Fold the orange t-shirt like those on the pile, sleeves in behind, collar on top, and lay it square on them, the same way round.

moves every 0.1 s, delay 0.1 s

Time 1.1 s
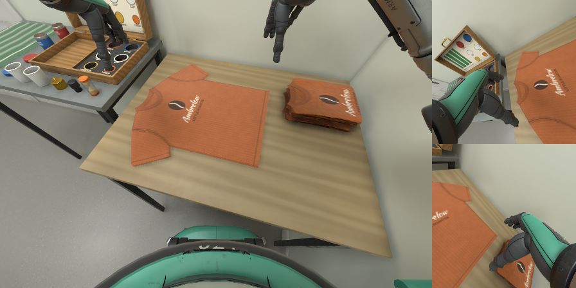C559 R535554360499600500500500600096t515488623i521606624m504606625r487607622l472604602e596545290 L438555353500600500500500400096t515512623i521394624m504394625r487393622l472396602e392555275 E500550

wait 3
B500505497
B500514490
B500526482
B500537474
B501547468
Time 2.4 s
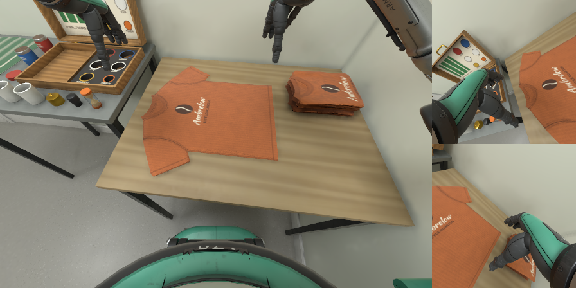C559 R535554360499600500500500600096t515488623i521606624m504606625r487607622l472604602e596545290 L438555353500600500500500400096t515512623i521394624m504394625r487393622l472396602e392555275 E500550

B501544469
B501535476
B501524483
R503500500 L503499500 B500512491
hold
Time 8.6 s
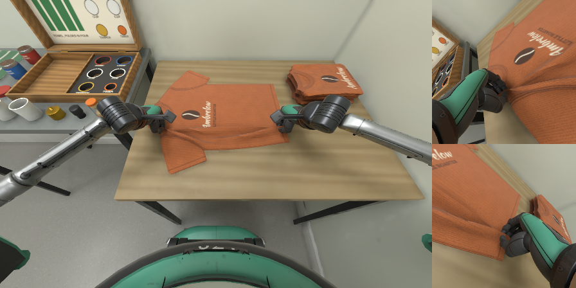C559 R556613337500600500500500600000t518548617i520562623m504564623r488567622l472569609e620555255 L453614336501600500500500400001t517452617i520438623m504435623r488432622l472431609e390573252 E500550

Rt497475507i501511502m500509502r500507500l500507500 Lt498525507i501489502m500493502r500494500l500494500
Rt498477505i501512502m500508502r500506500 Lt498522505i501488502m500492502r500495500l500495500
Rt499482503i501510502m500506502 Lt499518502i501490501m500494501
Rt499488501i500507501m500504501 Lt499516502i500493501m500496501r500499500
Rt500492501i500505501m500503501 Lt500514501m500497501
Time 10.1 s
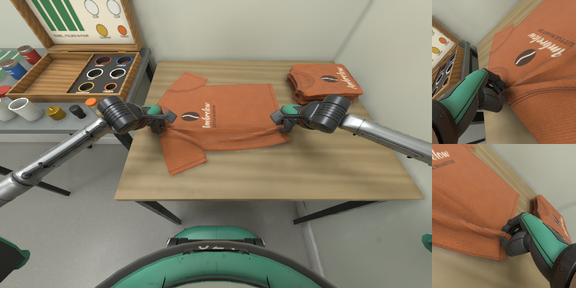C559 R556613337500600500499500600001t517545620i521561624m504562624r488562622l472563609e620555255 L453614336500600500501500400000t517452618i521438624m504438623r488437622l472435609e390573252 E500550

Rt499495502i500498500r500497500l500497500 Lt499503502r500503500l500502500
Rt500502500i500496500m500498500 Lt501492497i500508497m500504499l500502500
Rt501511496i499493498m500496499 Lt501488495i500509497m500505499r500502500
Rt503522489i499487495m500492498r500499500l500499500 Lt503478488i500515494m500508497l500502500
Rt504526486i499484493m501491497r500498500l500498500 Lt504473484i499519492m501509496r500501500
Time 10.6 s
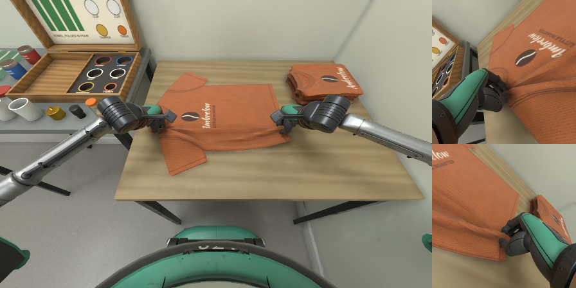C559 R556613337500600500499500600001t516543621i521558624m504560624r488558622l472560609e620555255 L453614336500600500501500400000t517454620i521439624m504440624r488441622l472438609e390573252 E500550

Rt505530482i499481492m501490496 Lt504473483i499520492m501509496r500501500
Rt505531481i499480491m501490496r500498500 Lt504473483i499521491m501509496r500502500l501501500
Rt505532481i501479491m500489496l500499500 Lt504473483i499522491m500509497l501502500
Ri503478491r500498500l500499500
Rt507532480m501489495l500498500 Lt504472483i499523491r500501500
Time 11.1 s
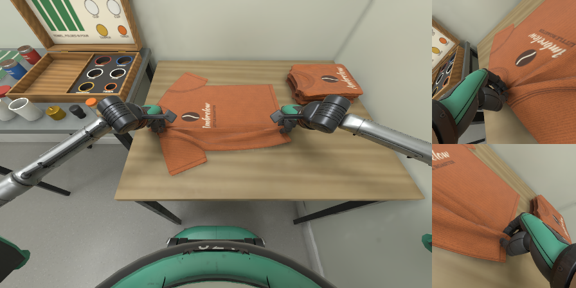C559 R556613337500600500499500600000t514544621i516559624m504558624r488555622l472557609e620555255 L453614336501600500500500400000t517452619i519438625m504443623r488443622l473441609e390573252 E500550

Rt506533480i502476490m501488495r500498500 Lt504472482i501524490m501509496r500502500l500501500
Rl500498500 Ll500502500
Lt504472482i503525490
Ri499475489m501489495r500499500l500498500 Lt502472482
Rr500499500 Lt501472482
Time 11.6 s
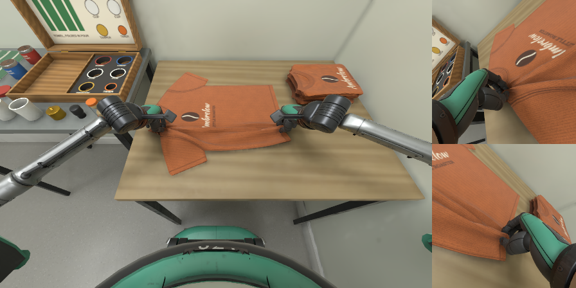C559 R556613337500600501499499600000t515546621i520559625m503556624r488553622l472555609e620555255 L453614336501600500501500400000t521451619i524438625m505446623r488445622l473443609e390573252 E500550

Rt506532479i499474488r500499500 Lm500507497r500501500l500501500
Rr500499500
Li493526489m500507497
hold
R500502500t505533479
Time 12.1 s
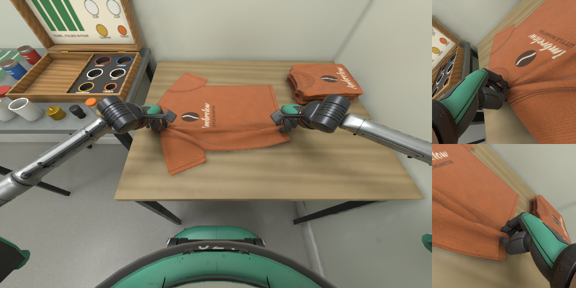C559 R556613338500600501500499600000t516546621i523559625m503554624r488552622l472554609e620555255 L453614336501600500501500400000t518447618i525438626m505446623r488446622l473444609e390573252 E500550

Li495526489
Rr500499500
Rm502490495l501499500 Lr500501500
R500499501 L500500500
R500494502501500500500 L500494501501500500500
R500487503502500500500 L499487502502500500500l500501500
R500481503503500500500 L499481503503500500500t503475483m500508496
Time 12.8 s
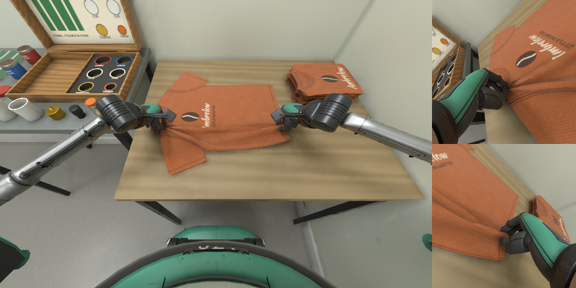C559 R556611338500600501500499600000t517547621i523559626m503554624r488551622l473553609e620555255 L453612336501600501500501400000t518448618i525438626m504447623r488447622l473444609e390573252 E500550

R500477502503500500500 L500478503504500500500
R501476503504500500500 L500476503504500500500
R500475504504500500500 L499474503504500501500i495527488
R500474504504500500500 L500473503504500501500
R500473503504500500500 L500472504504500500500
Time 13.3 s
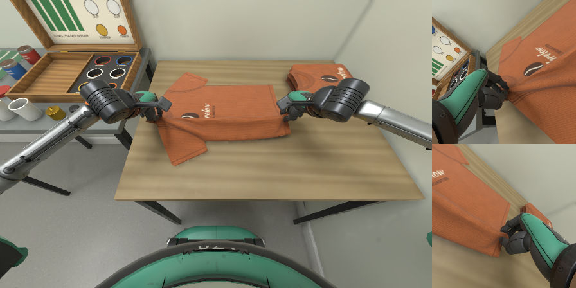C559 R556599340500600508500492600000t517547621i523559626m503554624r488551622l473553609e621552254 L452600338500600508500508400000t516447618i522437626m503447623r488447622l473445609e389571254 E500550

R501472503505500500500 L500472504504500500500
R500473503505500500500 L499472503504500500500
R500474504504500500500 L499473503504500500500
R500475504504500500500 L499475503504500500500
R500477503504500500500 L500478503504500500500e498493505
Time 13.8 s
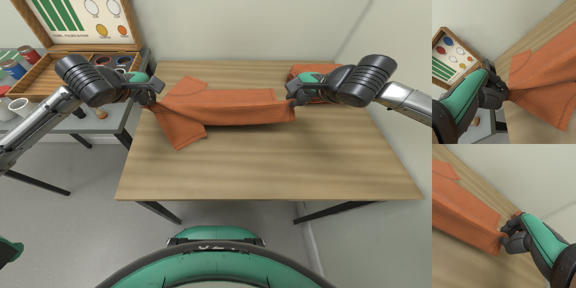C559 R557585342500599516500484599000t517547621i523559626m503554624r488551622l473553609e623548254 L452586340500599515500515401000t516447618i521437626m503447623r488447622l473445609e388568257 E500550

R501480503503500500500 L500479503504500500500
R501483502502500500500 L500482502503500500500
R500487502502500500500 L500487502502500500500
L500494501
R500498500 L500498500
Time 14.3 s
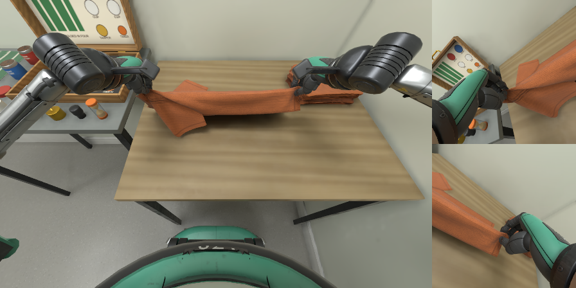C559 R557577343500598521500479598000t517547621i523559626m503555624r488551622l473553609e623546255 L452577342500598521500521402000t516447618i521437626m503447623r488447622l473445609e388566259 E500550

hold
hold
hold
hold
hold
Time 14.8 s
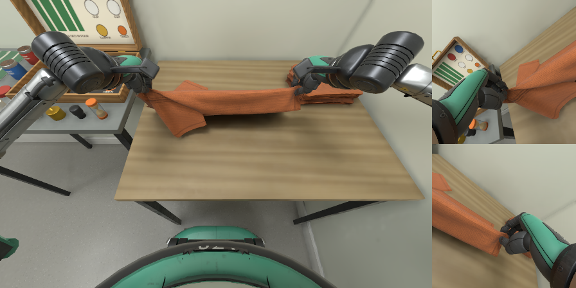C559 R557577343500598521500479598000t517547621i523559626m503555624r488551622l473553609e623546255 L452577342500598521500521402000t516447618i521437626m503447623r488447622l473445609e388566259 E500550

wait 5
R500494500501500500500 L500493500501500500500
R500487500502500500500 L500487500502500500500
R500482500503500500500 L500482500503500500500
R500480500503500500500 L500480500503500500500
R500478500504500500500 L500478500504500500500
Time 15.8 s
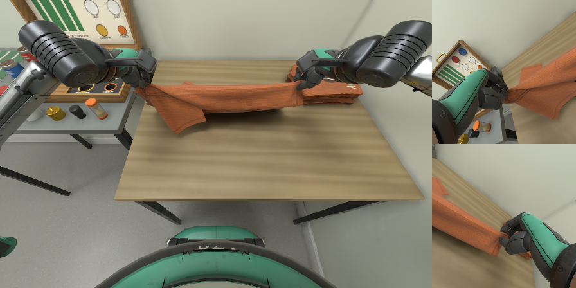C559 R557571343500597524500476597000t517547621i523559626m503555624r488551622l473553609e623545255 L452572342500597524500524403000t516447618i521437626m503447623r488447622l473445609e388565260 E500550

R500476501504500500500 L500476500504500500500
R500474501504500500500 L499474500504500500500
R500473500504499500500 L499472500505500500500
R500472500505500500500 L500472500505500500500
R500471500505500500500i496473488 L500472500505500500500
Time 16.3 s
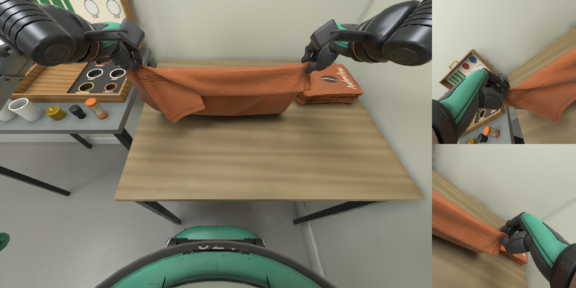C559 R557558344500595531499469595000t517547621i523559626m503555624r488551622l473553609e624542255 L452558343500595531500531405000t516447618i521437626m503447623r488447622l473445609e389563264 E500550

R500470501505500500500 L500470501505500500500
R500470501505500500500 L500470501505500500500
R500470501505500500500t505533479m501489495 L500471500505500500500
R500471501505500500500r500499500 L500471500505500500500
R500472500505500500500l500499500 L499471500504500500500
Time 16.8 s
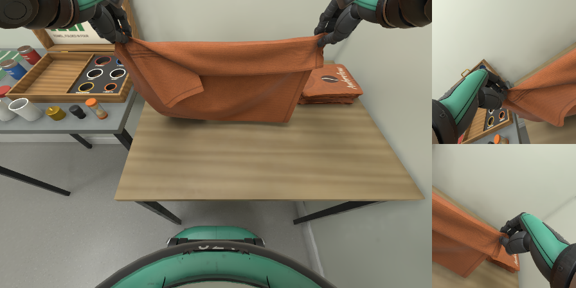C559 R557543345500592539499461592000t517547621i523559626m503554624r488551622l473553609e623540257 L452543343500592539500539408000t516447618i521437626m503447623r488447622l473445609e390559269 E500550

R500472500505500500500i496472487 L499472501504500500500
R500474501504500500500t505533478m502490495 L500474501504500500500e502489509
R500475501504500500500 L500475500505500500500
R500477500504500500500t505534478 L500477500504500500500
R500480500503500500500 L500479500504500500500
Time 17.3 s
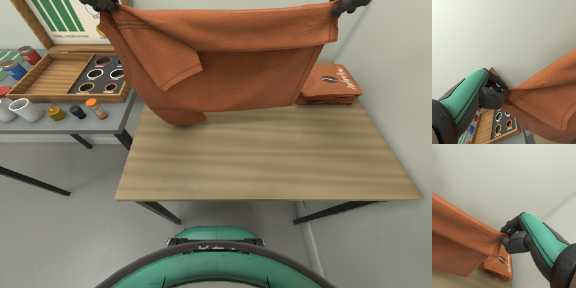C559 R557529345500589547499453589000t517547621i522559626m503553624r488550622l473552609e622538261 L452529344500589546500546411000t516447618i521437626m503447623r488447622l473445609e392554274 E500550

R501482500503500500500 L500482500503500500500
R501484501503500500500 L499485500503500500500
R500490500 L499491500
hold
L500499500
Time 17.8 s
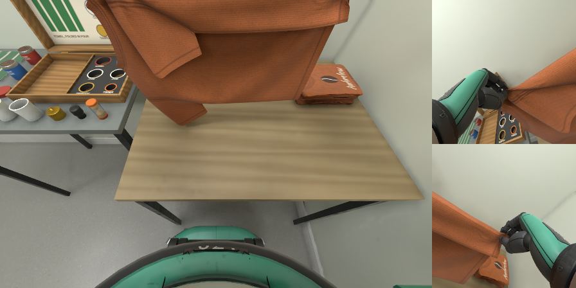C559 R557522346500587550500450587000t517547621i522560626m503554625r488550622l473552609e621537263 L451522344500587550500550413000t516447618i521437626m503447623r488447622l473445609e393551277 E500550

hold
hold
hold
hold
R501499499 L501500499
hold
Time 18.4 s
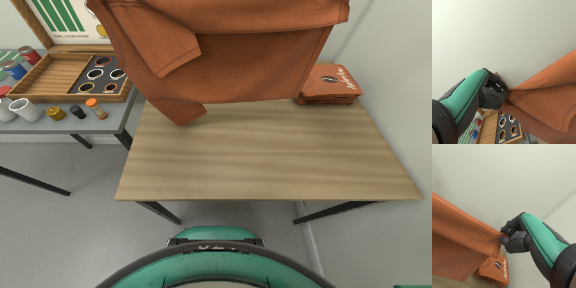C559 R557522346500587550500450587000t517547621i522560626m503554625r488550622l473552609e621537263 L452522344500587550500550413000t516447618i521437626m503447623r488447622l473445609e393551277 E500550

hold
R500500500 L500499500
hold
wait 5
R500501505 L500501505
R500503510 L500503510
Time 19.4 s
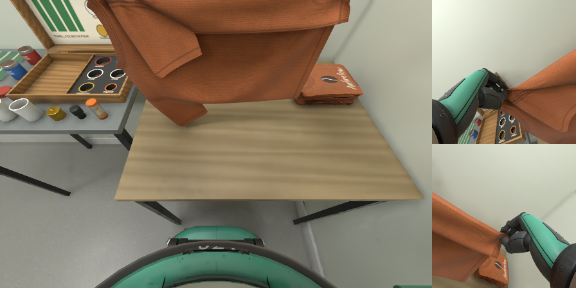C559 R557522346500587550500450587000t517547621i522560626m503554625r488550622l473552609e621537263 L452522344500587550500550413000t516447618i521437626m503447623r488447622l473445609e393551277 E500550

R500504514 L500504514
R500505515 L499505515
R500506516 L499506515
R500507516 L499507516
R500508517 L500508517
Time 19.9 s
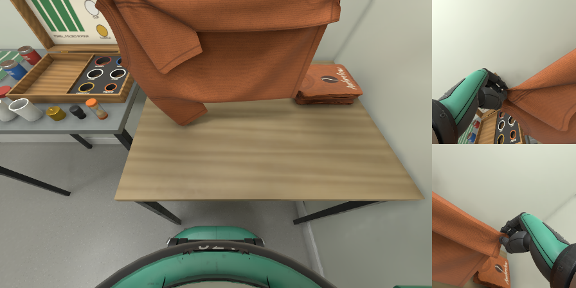C559 R557525353500587550500450587000t517547621i522560626m503554625r488550622l473552609e619539266 L452525352500587550500550413000t516447618i521437626m503447623r488447622l473445609e394552278 E500550

R500510517 L500510518
R500512517 L500511517
R500513517 L500512517
R500514517 L500514517
R501516517 L500517517
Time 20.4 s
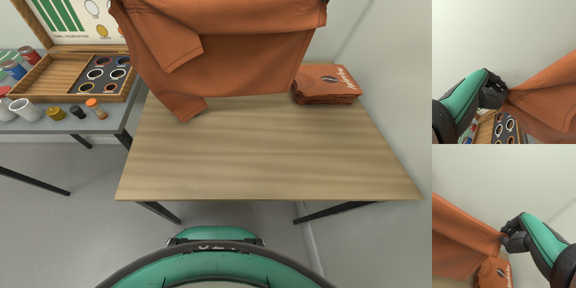C559 R557531362500587550499450587000t517547621i522560626m503554625r488550622l473552609e617542269 L452531361500587550500550413000t516447618i521437626m503447623r488447622l473445609e396555279 E500550

R500518517 L500518517
R500519517 L500518518
R500519517 L500519518
R500520517 L500520517
R500520518 L499520517e502505499
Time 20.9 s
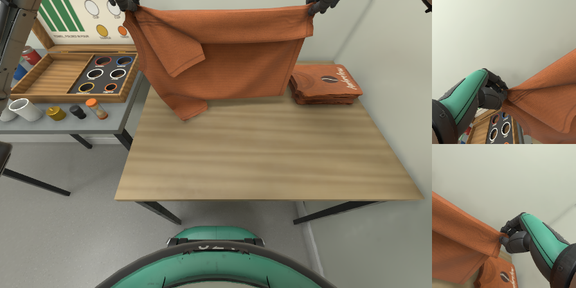C559 R557541372500587550500450587000t517547621i522560626m503554625r488550622l473552609e614545271 L452541371500587550500550413000t516447618i521437626m503447623r488447622l473445609e398559278 E500550

R500519518 L499520517e502504500
R500519517 L499519518
R500518517 L500518518
R501517517 L500517517
R500517517 L500517517
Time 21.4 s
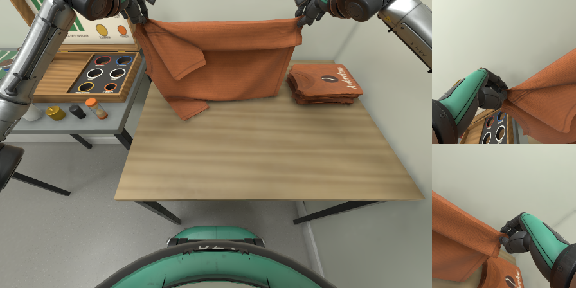C559 R557550381500587550500450587000t517547621i522560626m503554625r488550622l473552609e611549274 L452551380500587550500550413000t516447618i521437626m503447623r488447622l473445609e400561279 E500550

R500517516 L499517516
R500517516 L500516516
R500516515 L500516515
R500515514 L500515515
R501514513 L500514514
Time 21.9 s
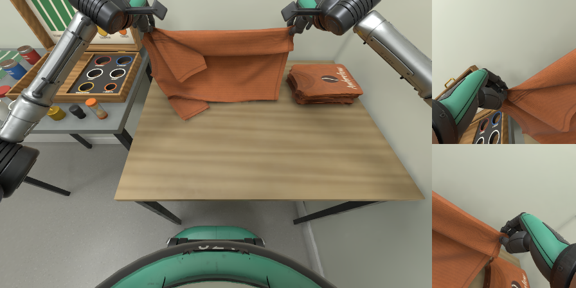C559 R557559390500587550500450587000t517547621i522560626m503554625r488550622l473552609e607552277 L452560388500587550500550413000t516447618i521437626m503447623r488447622l473445609e404564280 E500550

R500513513 L500513512
R500512512 L500512511
R500511511 L500511511
R501510509 L499510510
R500508508 L499508508
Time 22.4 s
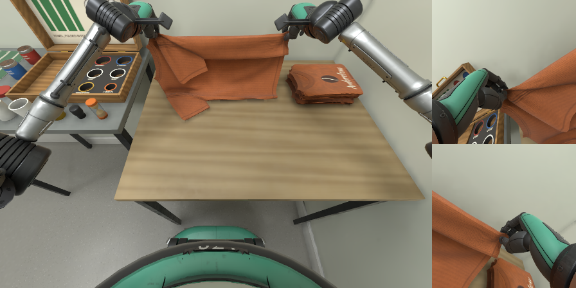C559 R557566396500587550500450587000t517547621i522560626m503554625r488550622l473552609e603555280 L452566395500587550500550413000t516447618i521437626m503447623r488447622l473445609e407565282 E500550

R500505504 L500505504
R500501501 L500501501
hold
hold
hold
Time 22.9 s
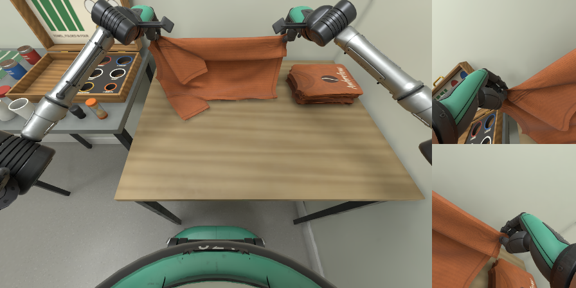C559 R557568398500587550500450587000t517547621i522560626m503554625r488550622l473552609e602555281 L452568397500587550500550413000t516447618i521437626m503447623r488447622l473445609e408566282 E500550

hold
hold
hold
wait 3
R500504503 L500504503
R500508506 L500508506
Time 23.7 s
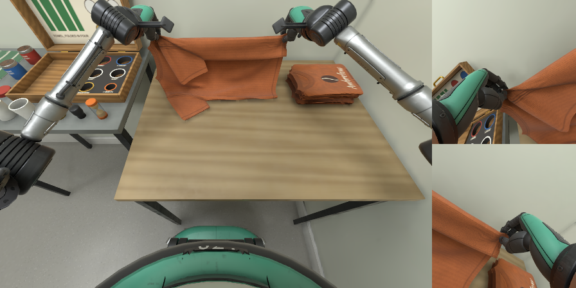C559 R557568398500587550500450587000t517547621i522560626m503554625r488550622l473552609e602555281 L452568397500587550500550413000t516447618i521437626m503447623r488447622l473445609e408566282 E500550

R500512506 L500512506
R500513504 L500513504
R500513500e497508498 L500514500
R500513496 L500513496
R500513490 L500512490e494504492
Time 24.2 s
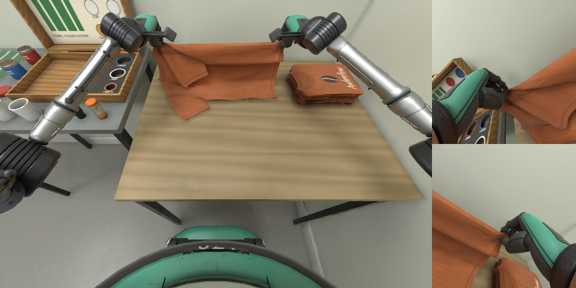C559 R557575400500587550500450587000t517547621i522560626m503554625r488550622l473552609e600558281 L452575399500587550500550413000t516447618i521437626m503447623r488447622l473445609e410568282 E500550

R500512485 L500512485e491506489
R500510482 L500510482e490507488
R500509482 L500509482e491507488
R500506484 L500507484e492505489
R497504486500499500500e516480495 L500506485
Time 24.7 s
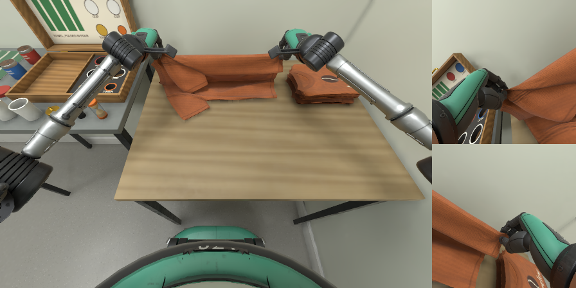C559 R557580392500586550500450586000t517547621i522560626m503554625r488550622l473552609e604561276 L452580391500586550500550414000t516447618i521437626m503447623r488447622l473445609e406571276 E500550

R497504486e522455501 L500506486
R503504488499500500500e520446502 L500505487
R505505490e512468499 L500505488
R503503494 L500504491
hold
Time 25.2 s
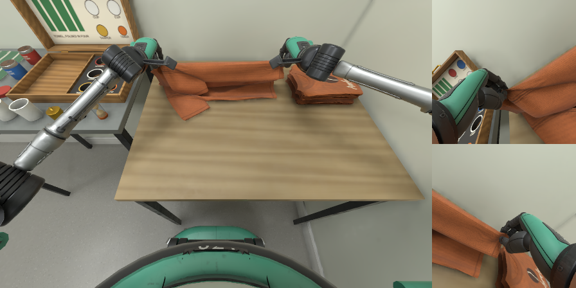C559 R557583386500587550499450587000t517547621i522560626m503554625r488550622l473552609e612545275 L452584384500586550500550414000t516447618i521437626m503447623r488447622l473445609e402573271 E500550

hold
hold
L500500500
hold
hold
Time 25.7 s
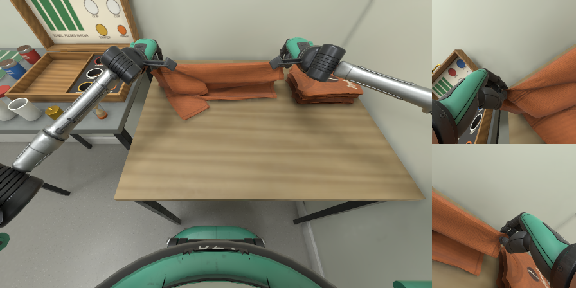C559 R557583386500587550499450587000t517547621i522560626m503554625r488550622l473552609e612545275 L452584384500587550500550413000t516447618i521437626m503447623r488447622l473445609e402573271 E500550

hold
hold
hold
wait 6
R501500499499500500500 L500500499
R501503496497500500500 L500503497497499500500
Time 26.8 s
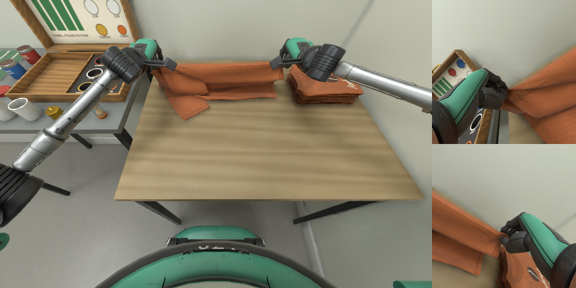C559 R557583386500587550499450587000t517547621i522560626m503554625r488550622l473552609e612545275 L452584384500587550500550413000t516447618i521437626m503447623r488447622l473445609e402573271 E500550

R500506494495500500500 L500506494494499500500
R500509491493500500500 L500509492492500500500
R500511490492500500500 L500511491491500500500
R500513488491500500500 L500512490490500500500
R500513488491500500500 L500513489490500500500
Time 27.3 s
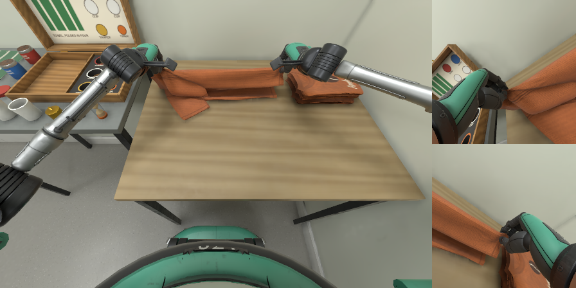C559 R557587382500591541499459591000t517547622i522560626m503554625r488550622l473552609e612544274 L452588380500591541501541409000t516447618i521437626m503447623r488447622l473445609e402573271 E500550

R500514487491500500500 L500514488491500500500
R500515486492500500500 L500515486492500500500
R500516485493500500500 L500515485493500500500
R500515485493500500500 L499515485494500500500
R500514485494500500500 L500514486495500500500
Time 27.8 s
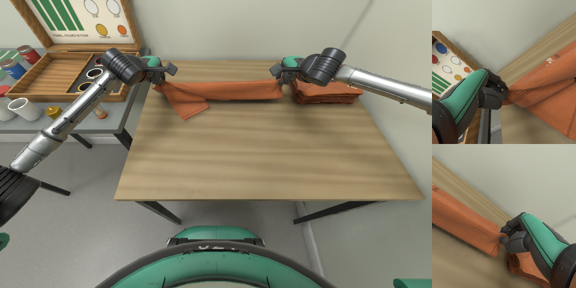C559 R557595375500596527499473596000t517547622i522560626m503553625r488550622l473552609e613544273 L452596373500596526501526404000t516447618i521437626m503447623r488447622l473445609e401573270 E500550

R500513485495500500500 L500512486496500500500
R500512485496500500500 L500511486496500500500
R500510486497500500500 L500510487497500500500
R500509488497500500500 L500508489497500500500
R500507490 L500507490
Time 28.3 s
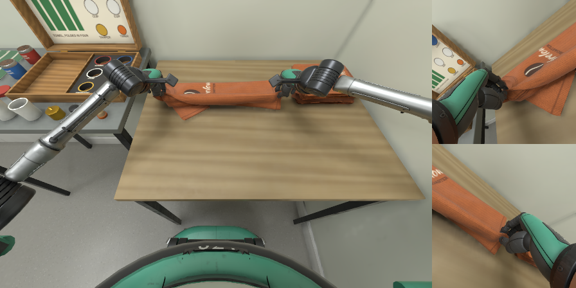C559 R557602367500598519499481598000t517547622i522560626m503553625r488550622l473552609e615544271 L452602366500598519501519402000t516447618i521437626m503447623r488447622l473445609e399574266 E500550

R501504494 L500503494498500500500
R500501497499500500500 Le498497500
hold
L500500500
R500500500
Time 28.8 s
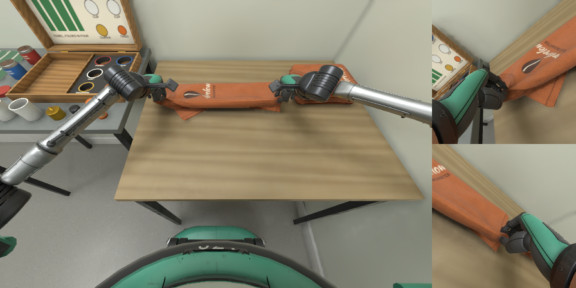C559 R557604364500599517499483599000t517547622i522560626m503553625r488550622l473552609e615545270 L452604363500599516501516401000t516447618i521437626m503447623r488447622l473445609e398574265 E500550

hold
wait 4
R500497498501500500500 L500499498
R500494496 L500499495
R500493494502500500500 L500499493
R500493493502500500500 L500499492
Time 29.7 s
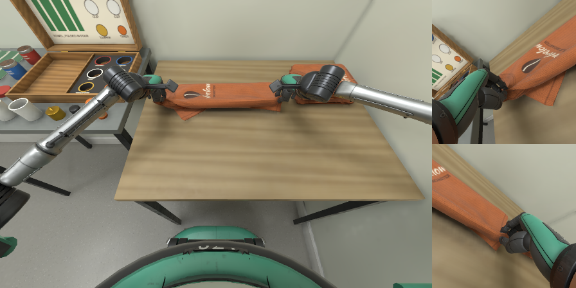C559 R557603363500598518500482598000t517547622i522560626m503553625r488550622l473552609e616544269 L452604362500599516501516401000t516447618i521437626m503447623r488447622l473445609e397574265 E500550

R500495491502500500500 L500499492
R501496491 L500500491
R500498491 L500500491
R500500490 L500501491
R500502490 L500502492
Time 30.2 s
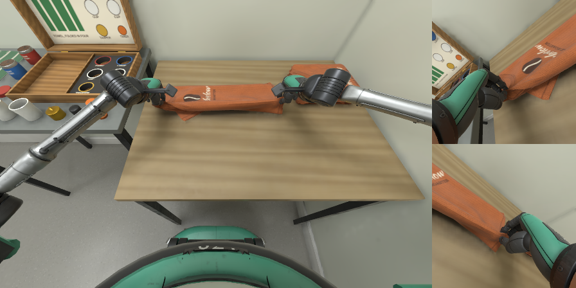C559 R557601359500598520500480598000t517547622i522560626m503553625r488550622l473552609e618544266 L452604358500599517501517401000t516447618i521437626m503447623r488447622l473445609e396574262 E500550

R500503490 L500503492
R500503492 L500502493
R500503493 L500502495
R500502495 L500501497
hold
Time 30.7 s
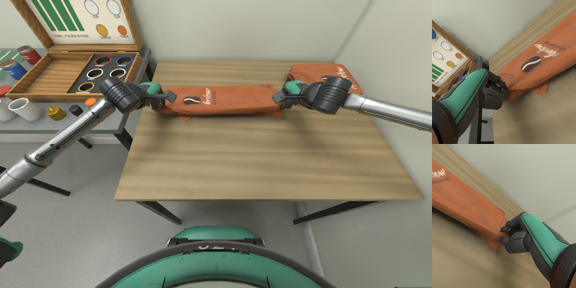C559 R557602355500598520500480598000t517547622i522560626m503553625r488550622l473552609e620544264 L452605354500599517501517401000t516447618i521437626m503447623r488447622l473445609e394574260 E500550

R500500500
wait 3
R500497501501500500500
R500495502502500500500
R500493503503500500500
R500492503503500500500
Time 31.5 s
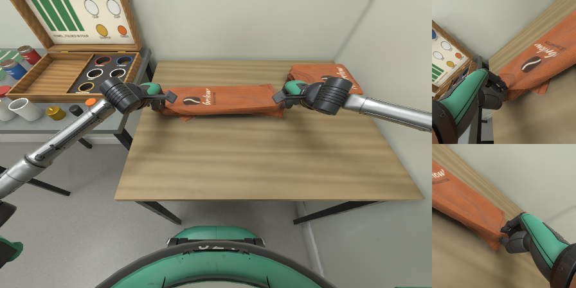C559 R557602355500598521500479598000t517547622i522560626m503553625r488550622l473552609e620543263 L452606354500599516501516401000t516447618i521437626m503447623r488447622l473445609e394574259 E500550

R500491503503500500500
R500491504503500500500
R500491504
R500492503502500500500
R500493503503500500500
